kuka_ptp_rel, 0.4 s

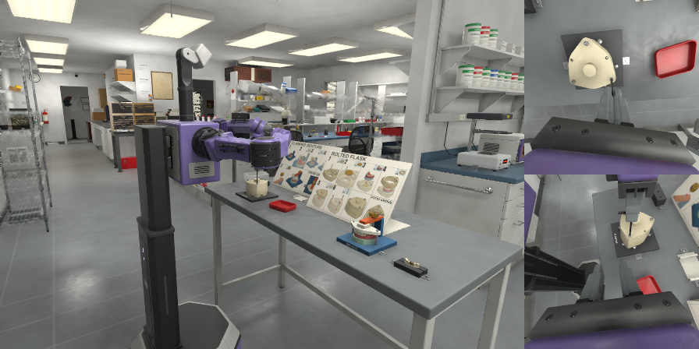R joints 111 89 72 140 105 68 -66, 340 -147 198, 0 70 -71, 100 -1 0, 30. L joints 95 21 92 106 -47 -113 -72, 406 -8 169, 0 0 -100, -25 -97 0, 4. Torso joints 775. Base. Camera -401 -1299 471, 53 82 -22, 84 -54 1

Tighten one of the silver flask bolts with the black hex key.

R: PTP_REL {A1 -0.07, A2 -0.03, A3 -0.07, A4 -0.03, A5 -0.03, A6 -0.09, A7 -0.03}
L: PTP_REL {A1 -3.58, A2 -0.69, A3 3.26, A4 -0.36, A5 0.01, A6 -4.83, A7 -17.48}
L: GRIP(0.1)
